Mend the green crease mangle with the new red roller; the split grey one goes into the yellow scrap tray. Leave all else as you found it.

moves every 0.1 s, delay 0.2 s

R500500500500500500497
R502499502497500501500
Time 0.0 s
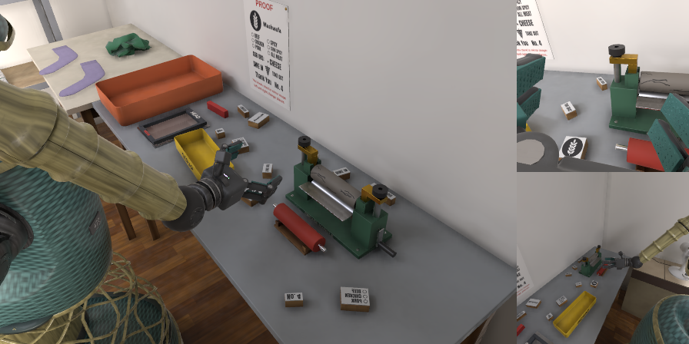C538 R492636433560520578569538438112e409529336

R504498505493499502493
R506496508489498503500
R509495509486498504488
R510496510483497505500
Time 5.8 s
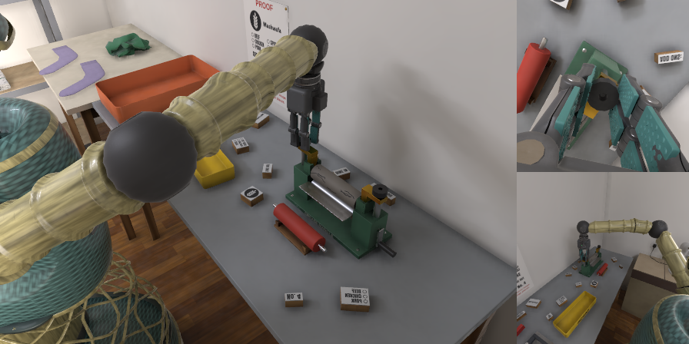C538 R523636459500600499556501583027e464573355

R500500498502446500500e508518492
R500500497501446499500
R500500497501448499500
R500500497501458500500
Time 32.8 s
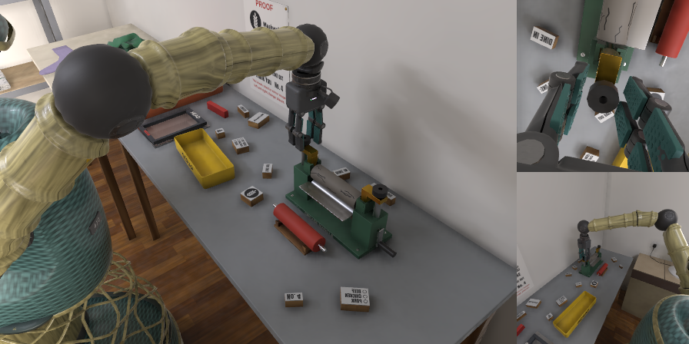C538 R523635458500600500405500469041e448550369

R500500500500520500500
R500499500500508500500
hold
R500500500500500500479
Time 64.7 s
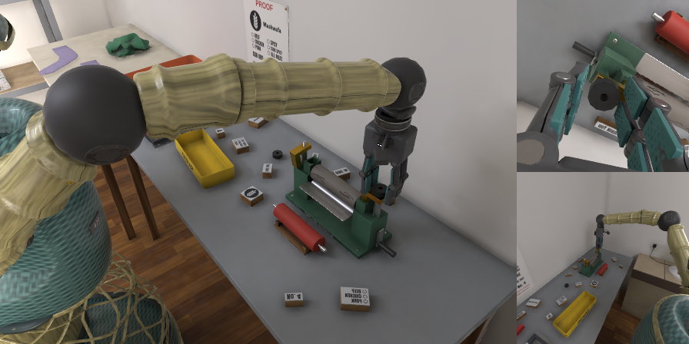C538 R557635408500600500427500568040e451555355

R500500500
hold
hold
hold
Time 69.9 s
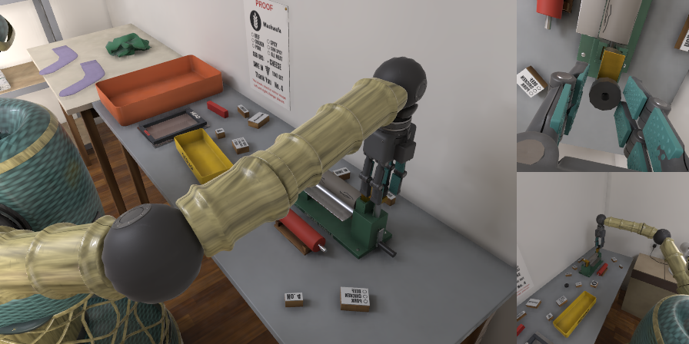C538 R557635408500600500590500544040e465589331

R500499500500553500500
R500500501500552500500
R500500501500552501500
R500499501500552501500
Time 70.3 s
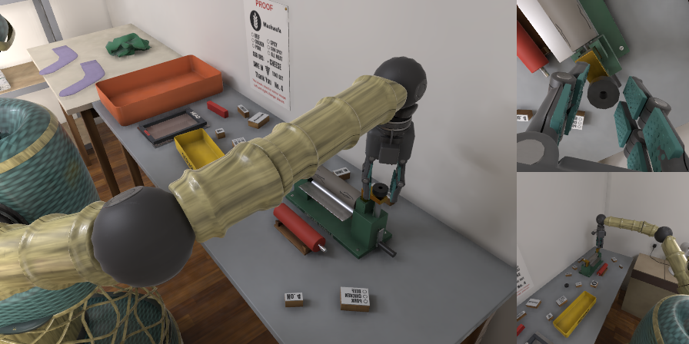C538 R557635408500600500594500466040e463584333

R500499500499552500500
R500499500499552500500
R499500501500552500500
R500499501500552500500
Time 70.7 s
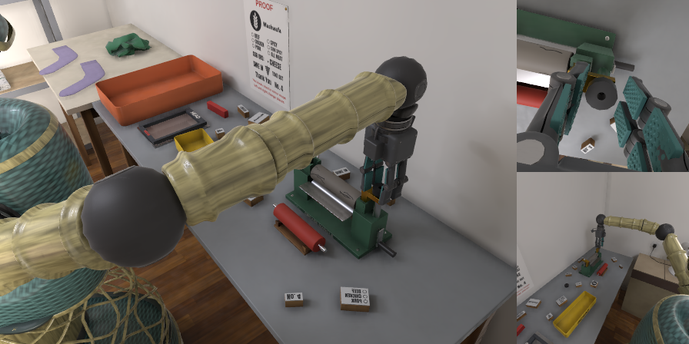C538 R557635408500600500541500409040e461578335

R500499500500553501500
R500499500500553501500
R500500500500552500500
R500499500499552500500
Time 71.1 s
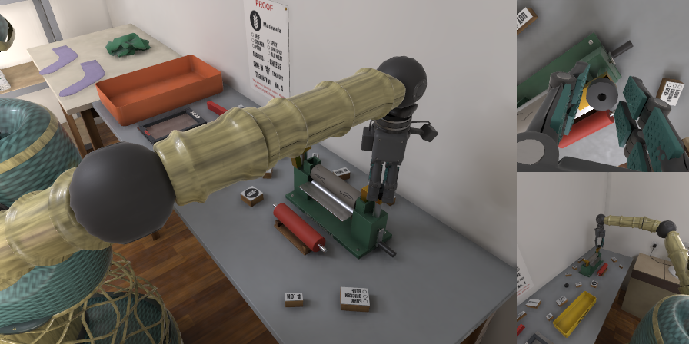C538 R557635408500600500463500407040e459572339

R499500501499552501500
R500500501500553501500
R500500501500553500500
R500499500500552500500
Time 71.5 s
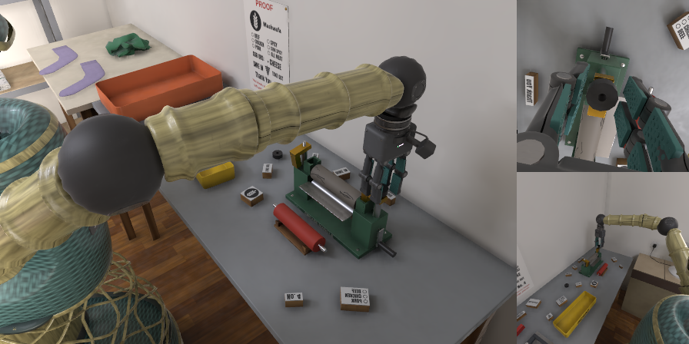C538 R557635408500600500408500461040e456566344

R499499501500552501500
R500499501500551501500
R500500500499541500500
R500499500499529500500
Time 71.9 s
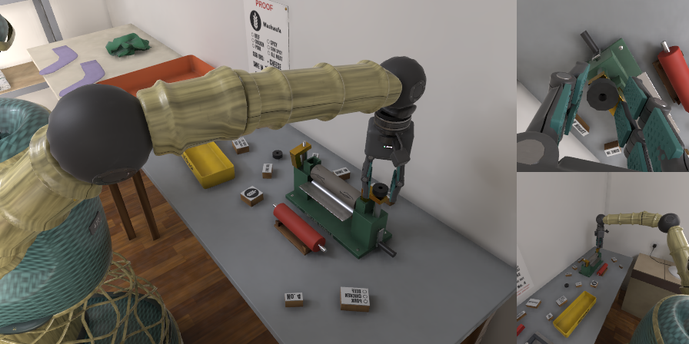C538 R557635408500600500412500547040e452558352

R500500500500515500500
R500500500500505500500
hold
R500499501500500500480
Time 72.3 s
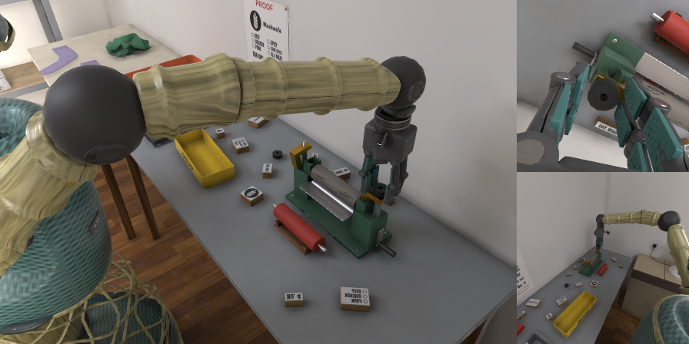C538 R557635408500600500428500569040e451556355

hold
hold
hold
hold
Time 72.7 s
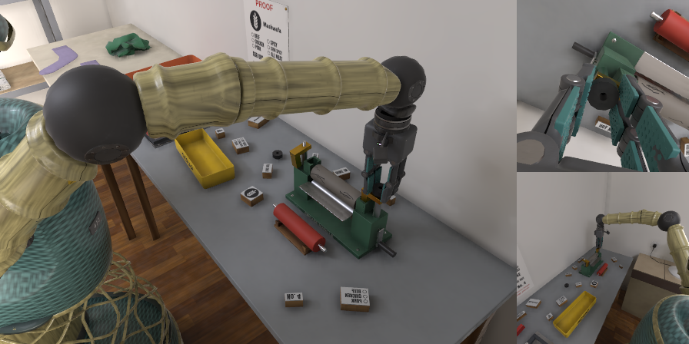C538 R557635408500600500428500570027e451556356

R500500500500500500492
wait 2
R500500500500489500500
R500500500500476500500
R500500500500463500500
R500500499500453499500
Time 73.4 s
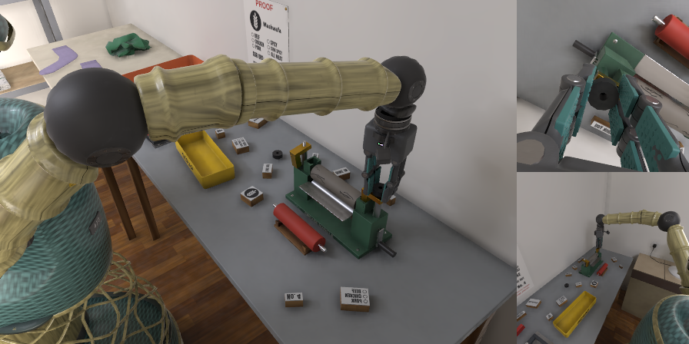C538 R557635408500600500420500561027e451556355

R500500499501448499500
R500500499501447499500
R500500499500448499500
R500500499500447499500
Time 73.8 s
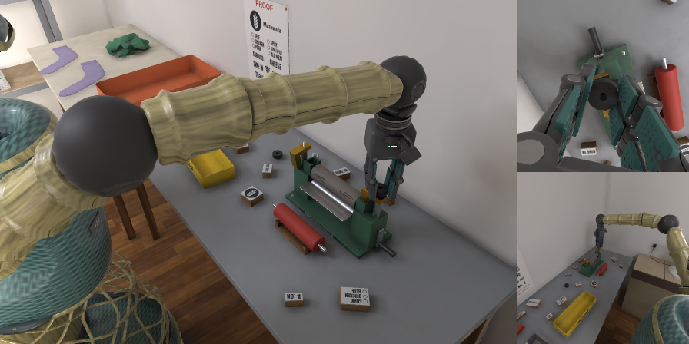C538 R557635408500600500400500494027e454562348

R500500499501448499500
R500500499501447499500
R500500499501447499500
R500500499501447499500
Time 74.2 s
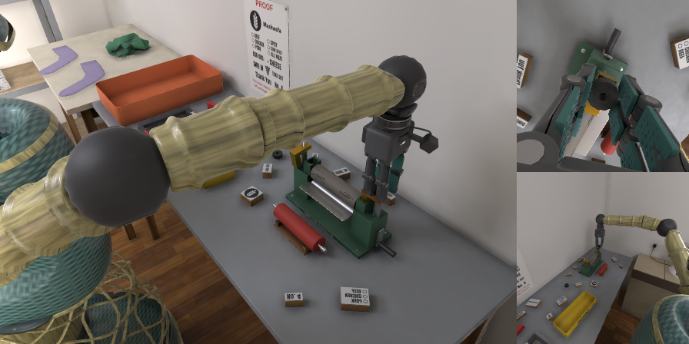C538 R557635408500600499434499424027e458569342

R500500499501448499500
R500500499501448499500
R500500499502447499500e503512490
R500500499502447500500
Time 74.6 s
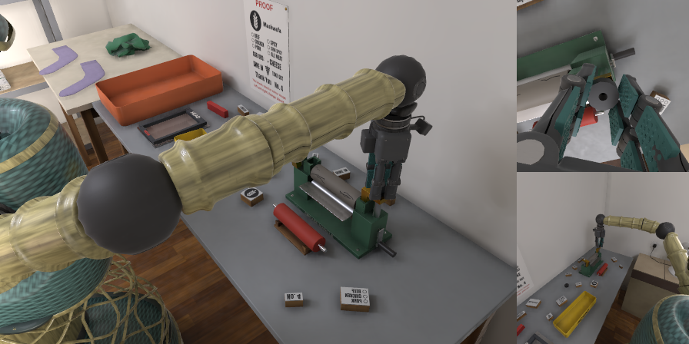C538 R557635408500600499518499402027e461577337

R500500499501447500500
R500500499501448500500
R500500499501448500500
R500500499501448500500
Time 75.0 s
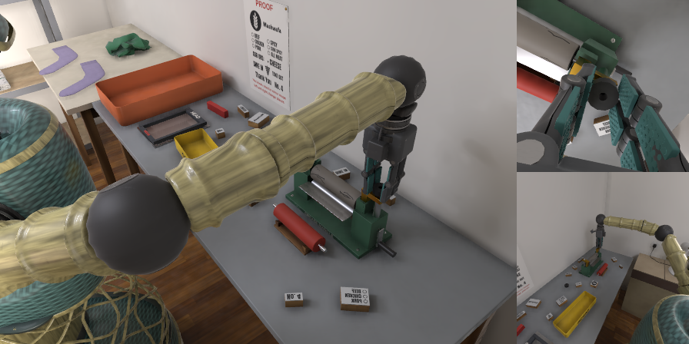C538 R557635408500600499578499437027e462581334

R500500499501447500500
R500500499501446500500
R499500499501448499500
R499500499501448499500
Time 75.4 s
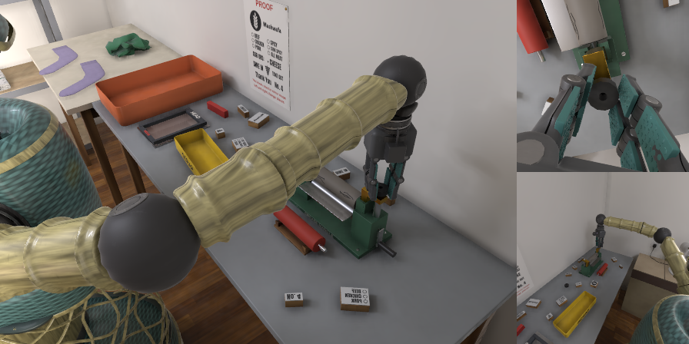C538 R557635408500600499599500512027e465586332

R499500499501447499500
R499500499501448499500
R499500499500448499500
R499500499501450499500
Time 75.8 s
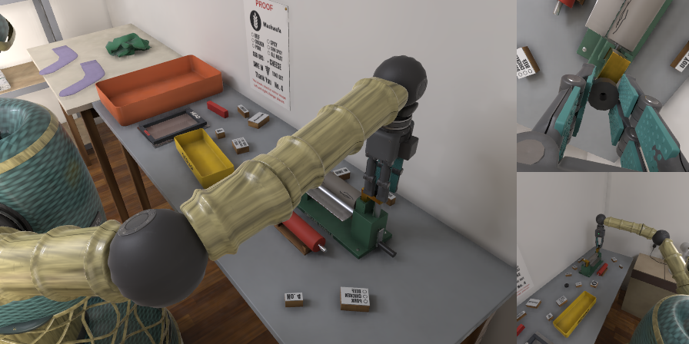C538 R557635408500600500560500580027e466591331

R499500499501450500500
R499500498501451500500
R499500498501458499500
R499500498501468500513
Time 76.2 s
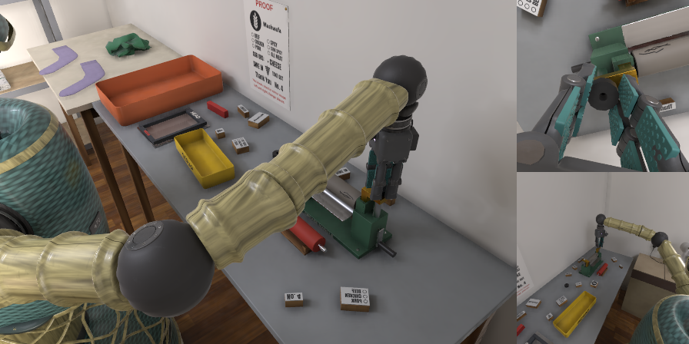C538 R557635408500600500479500598027e468596330

R499500498500482500500
R499500498500494500500
hold
hold
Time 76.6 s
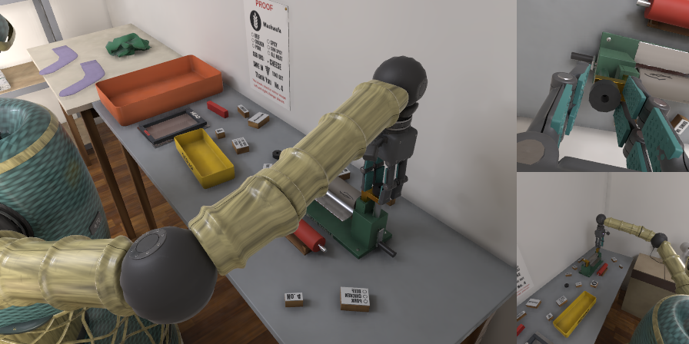C538 R557635408500600500450501587040e468598329

R500500502500509500500
R500500501500520500500
R499499501500533501500
R500499501500544501500
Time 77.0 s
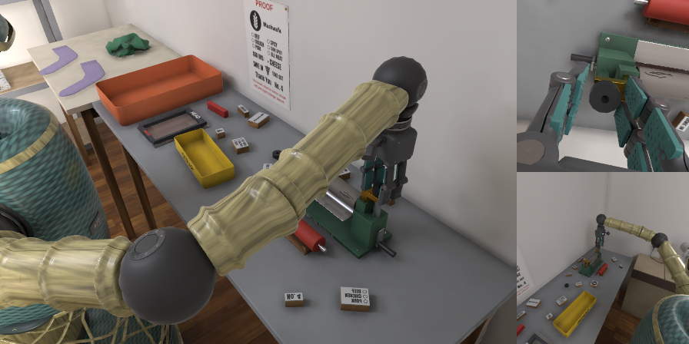C538 R557635408500600500459500591040e468598329

R500499500499549500500
R500500500499550500500
R500500500500551501500
R500500500500552501500
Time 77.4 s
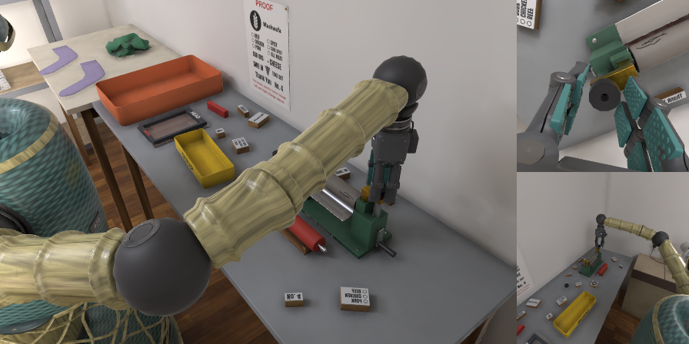C538 R557635408500600500523500597040e467594330

R500500500500553500500
R499499500500553500500
R499498501500552501500
R500500501499553501500
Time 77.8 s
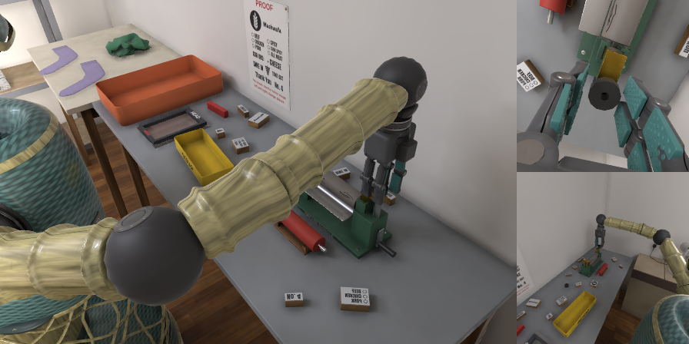C538 R557635408500600500586500552040e466590331

R500500501499552501500
R500499501500552500500
R500499500500552500500
R500499500500553500500
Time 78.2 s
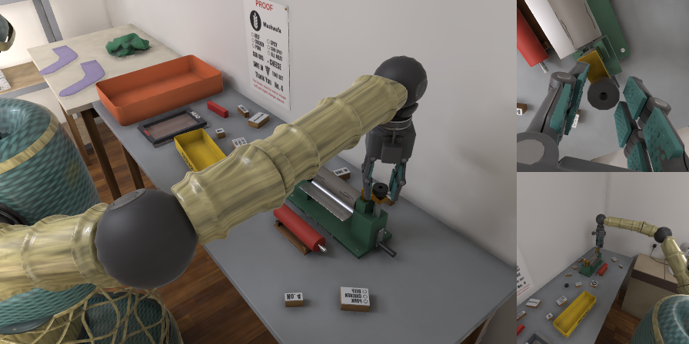C538 R557635408500600500597500475040e464585333

R500500500500553501500
R499499500500552501500
R500500501499552500500
R500500501499552500500
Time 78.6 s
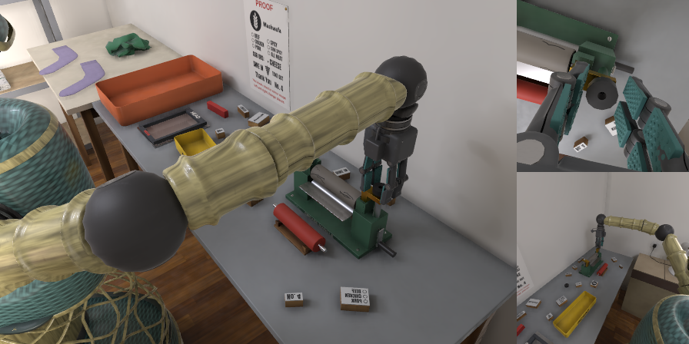C538 R557635408500600500549500413040e462579335

R500499501500553501500
R500499500500553501500
R500499500500553500500
R500500501499552500500
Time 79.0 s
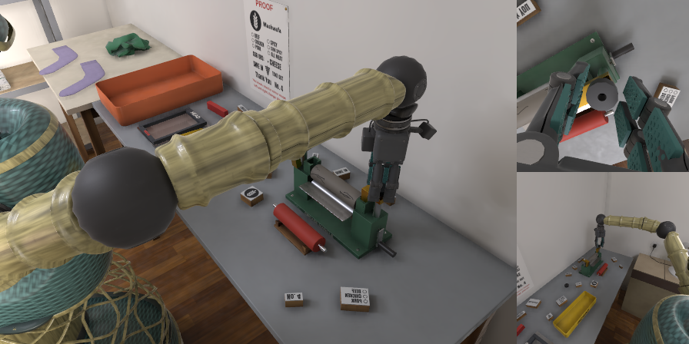C538 R557635408500600500472500404040e459573338

R499499501499552501500
R500500501500553501500
R500499500500553500500
R500499500500552500500
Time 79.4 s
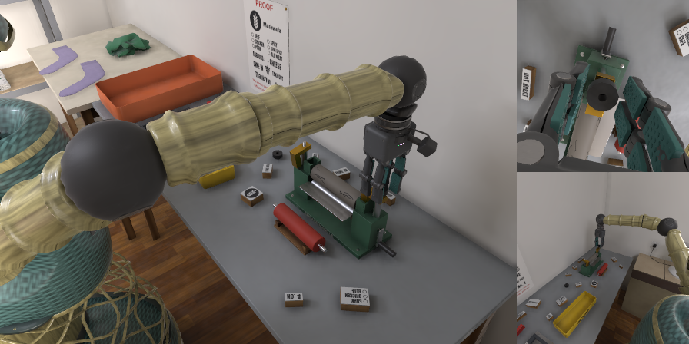C538 R557635408500600500407500463040e456565344

R500499500500552501500
R500500501499552501500
R500500501499545500500
R500499501500535500500
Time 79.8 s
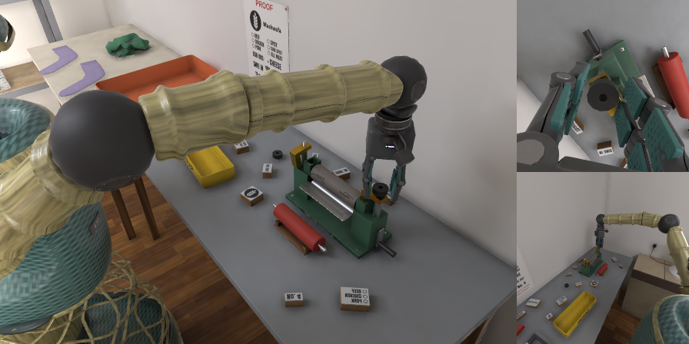C538 R557635408500600500405500531040e454561349

R500499499500521500500
R500500500500509500500
hold
R499500501500500500480
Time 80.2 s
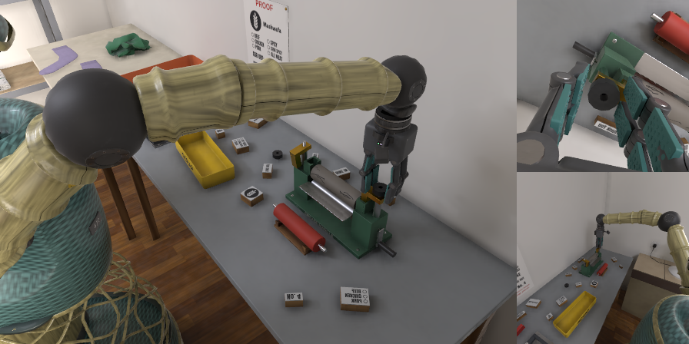C538 R557635408500600500428500569040e451556355

R500500500
hold
hold
hold
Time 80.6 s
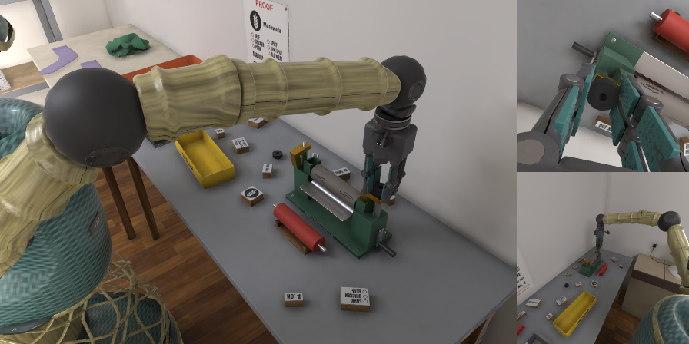C538 R557635408500600500428500570029e451556355

hold
R500500500500489500500
R500500500500477500500
R500500500500464500500
R500500500500455499500
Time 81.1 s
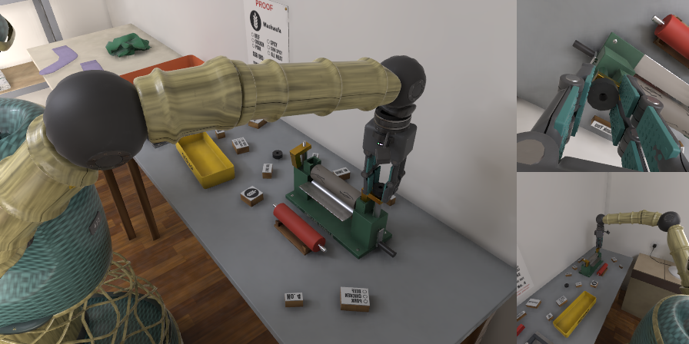C538 R557635408500600500421500561029e452557354

R500500500500451499500
R500500500500449499500
R500500499501449499500
R500500499501450499500
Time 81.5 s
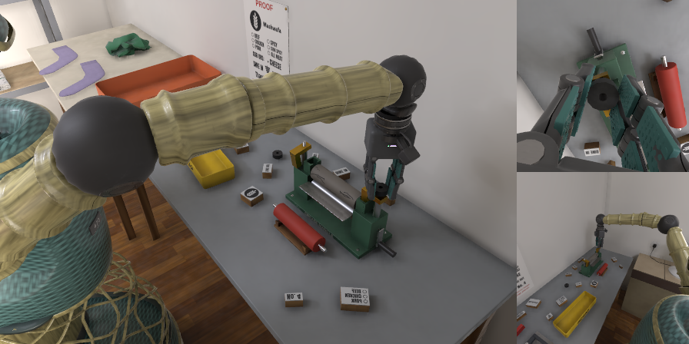C538 R557635408500600499400500498029e454562348

R500500499501450499500
R500500499501450499500
R500500499501449499500
R500500499501450499500
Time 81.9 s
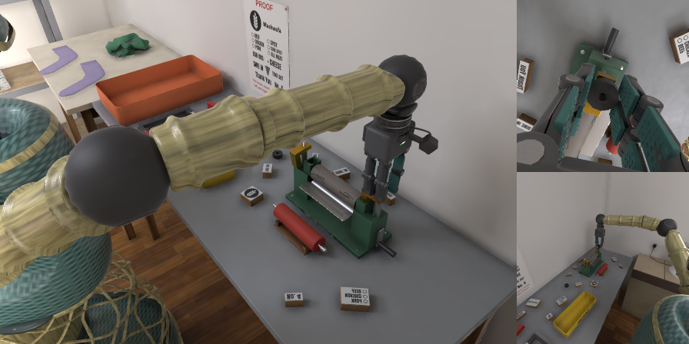C538 R557635408500600499429499429029e458569342

R500500499501451499500
R500500499502450499500
R500500499502449499500
R500500499502449499500
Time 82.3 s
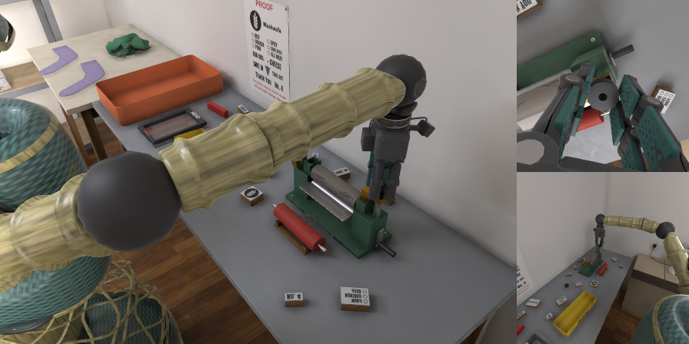C538 R557635408500600499498499400029e460575338

R500500499501450500500
R500500499501450500500
R500500499501450500500
R500500499501451500500
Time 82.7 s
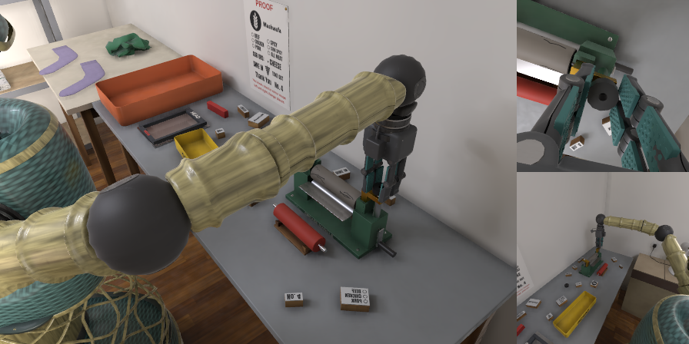C538 R557635408500600499568499426029e463581335

R499500499500461500500
R499499499500472500500
R500497499500485500500
R500495499500495500500
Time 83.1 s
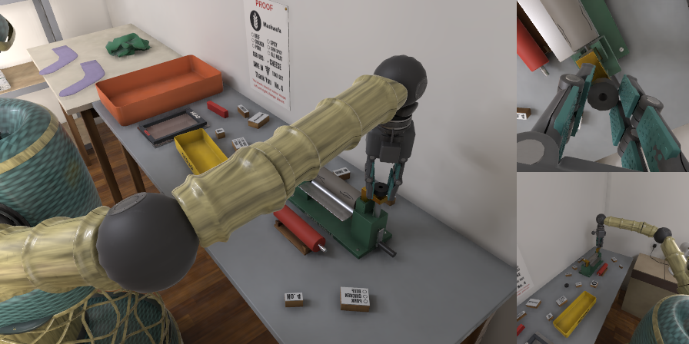C538 R557634408500600500599500487029e464586332

R499495499
hold
hold
hold
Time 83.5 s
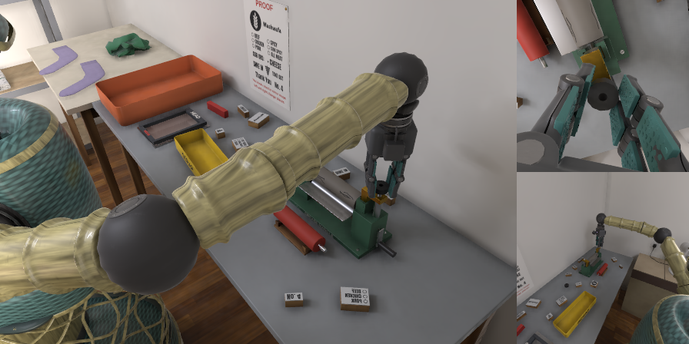C538 R557633408500600500600500492029e464586332

R500490499499501500500
R502483497499502500500
R508486491500508500500
R516496484500513500500
R521503478500517500500
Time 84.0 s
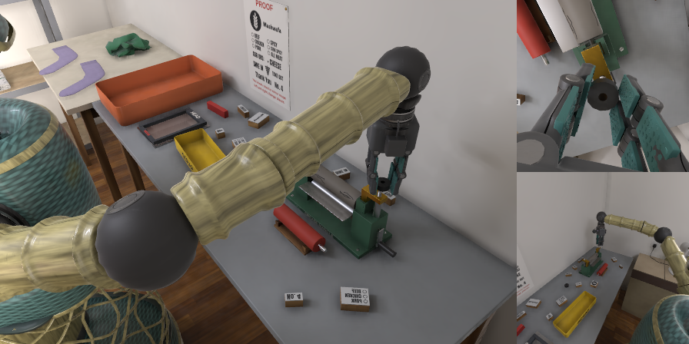C538 R557629407500600500600500491029e464585333

R521507477500518500500
R520511479499518500500
R518515481499518500500
R516519483499519499500
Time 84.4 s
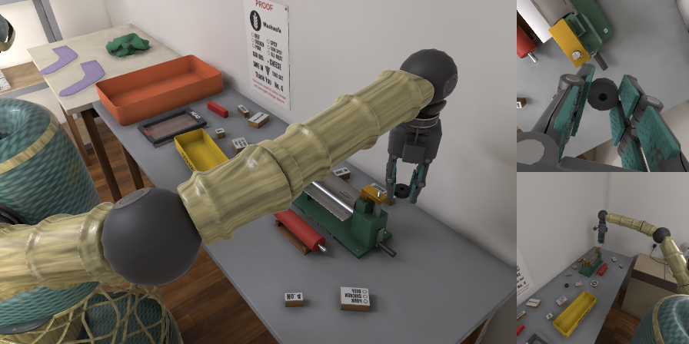C538 R566629399500600500595501468029e465586335

R515521484500519499500
R514524485500518500500
R513527486500518500500
R512528487500518500500
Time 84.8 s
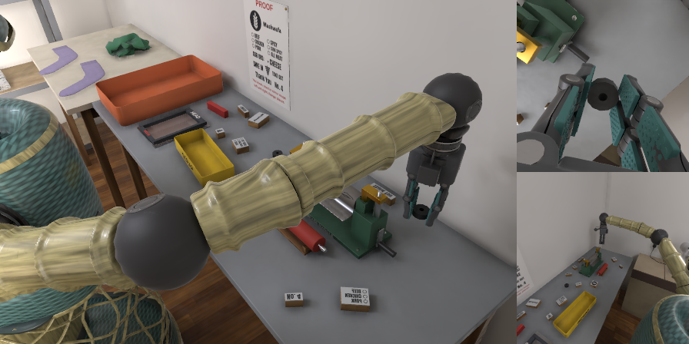C538 R574639390500600500580500440029e468592336

R511528487500518500500
R512529487499518500500
R512529488499518500500
R511530489500517499500
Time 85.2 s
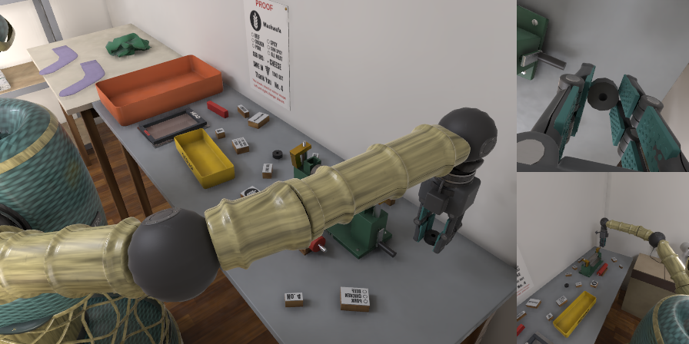C538 R579650385500600500563501422029e470596336

R510530489500516499500
R506529493500510500500
R502527498
R499523500
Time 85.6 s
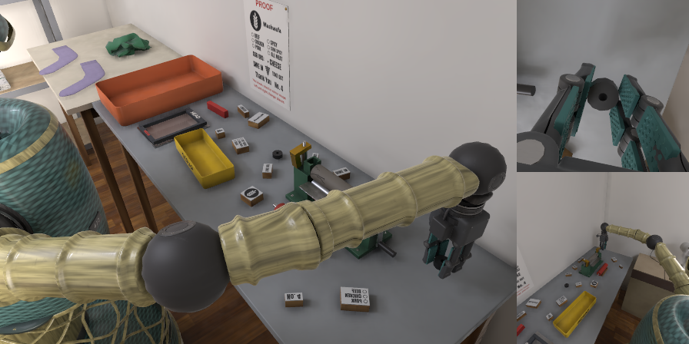C538 R585665380500600500539500408029e473605336

R499519500
R500510500
R500503501
hold
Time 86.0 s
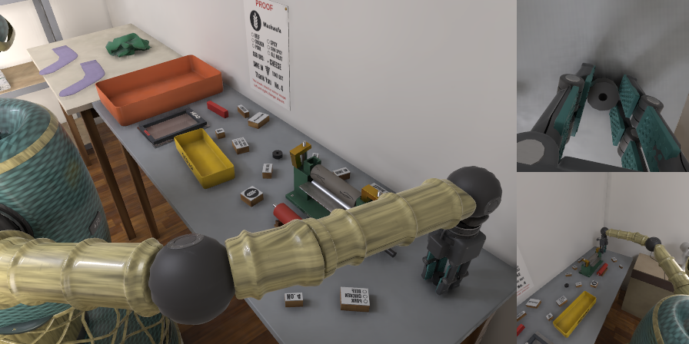C538 R585674379500600500538500407029e474608335

hold
R500502501500500500513
hold
hold
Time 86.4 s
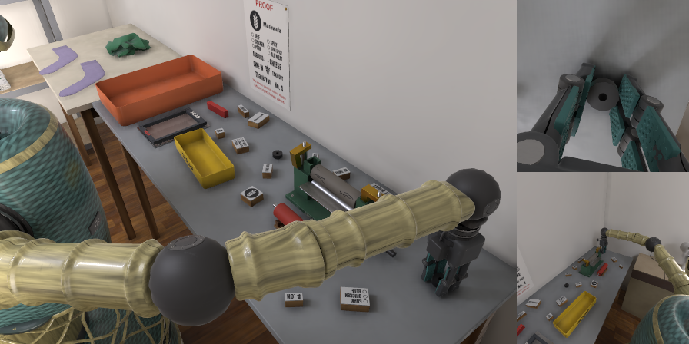C538 R585674379500600500538500407032e474608335

hold
hold
R500499500
hold
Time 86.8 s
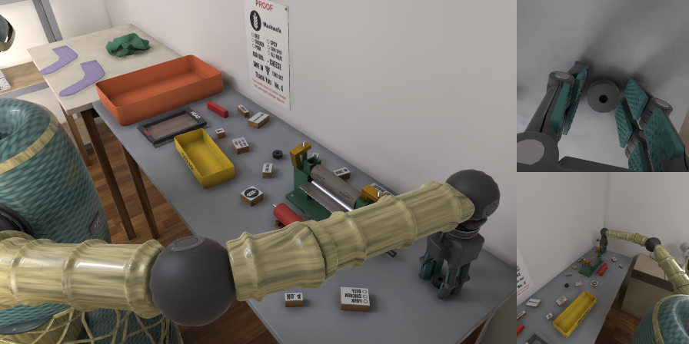C538 R585675379500600500538500407042e474608335

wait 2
R500487500
R500473500500501500500
R499462501500505500500
R498459502500510500500
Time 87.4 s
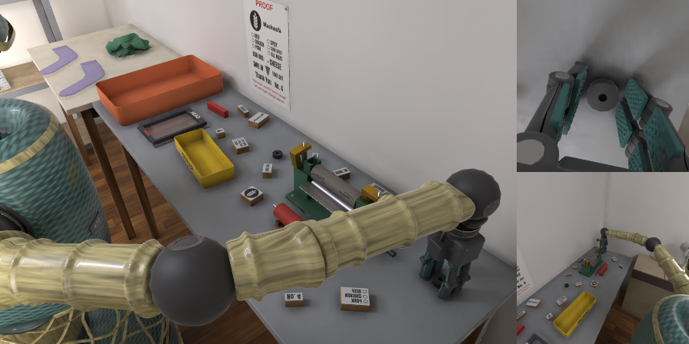C538 R585673379500600500538500407042e474607335

R498461502500515500500
R499465502500517500500
R498468502500518501500e497482510
R498469503500518501500
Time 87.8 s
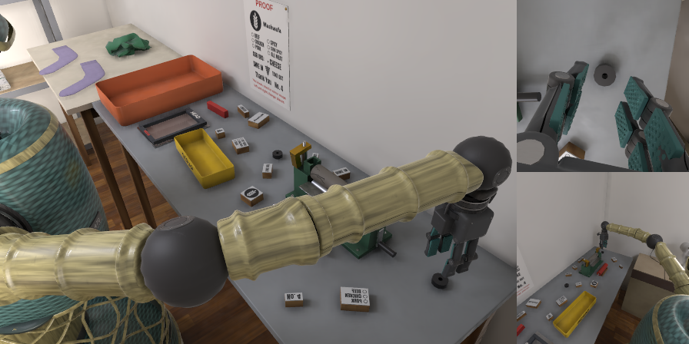C538 R585656380501600500524500403042e472600337

R496471505499518500500
R494475507499518500500
R491478509500518501500
R489480512500519501500
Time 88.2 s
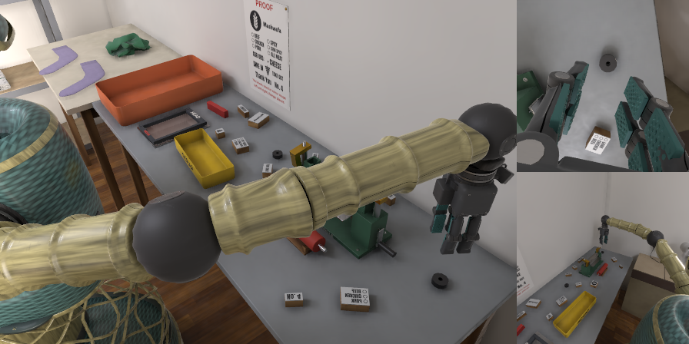C538 R584642381500600500497500400042e470592341

R487484515500518500500
R485487517500518500500
R483490518500518501500
R481492520500518501500
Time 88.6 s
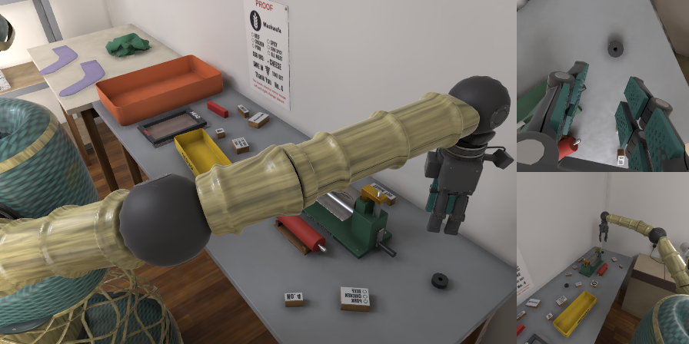C538 R579634386500600500469500405042e467585342

R480495523500518500500
R479496524500518500497
R478497524500518501500
R478498524500518501500
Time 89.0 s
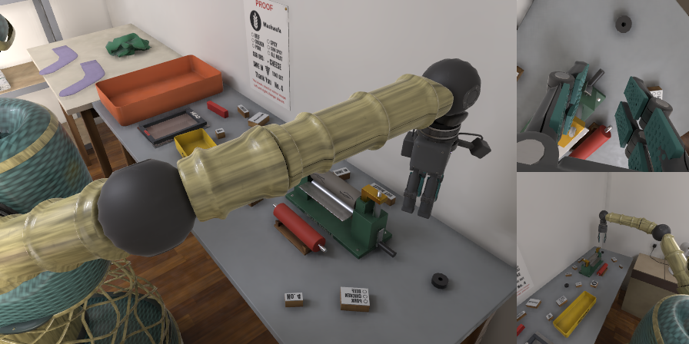C538 R570631394500600499444500417042e463578340

R479499524501518500500
R480501522501517500500
R487512514500511501500
R495521506500504501500
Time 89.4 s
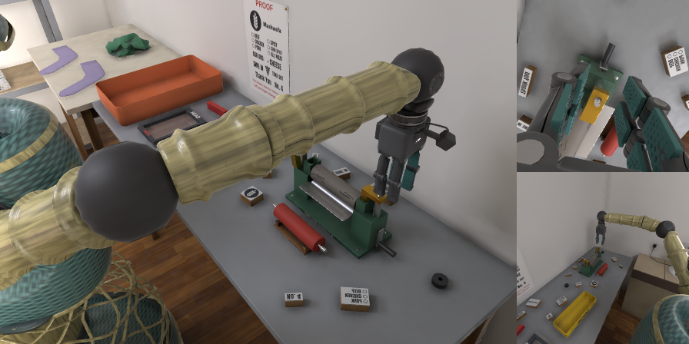C538 R561630404501600500423500436039e459572340

R500524502
R500520500
R499511500
R500503500
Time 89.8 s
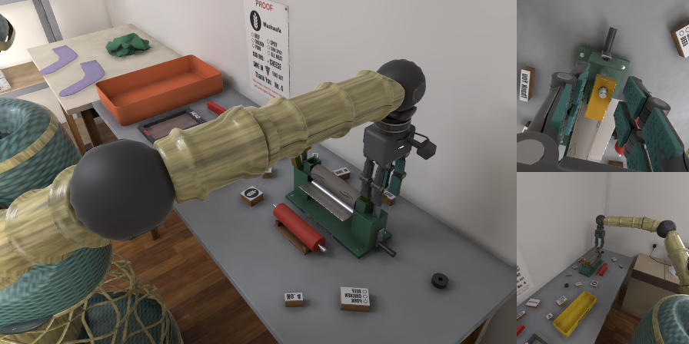C538 R557638408500600500417500444039e459572339

hold
R500500500500500500473
hold
hold
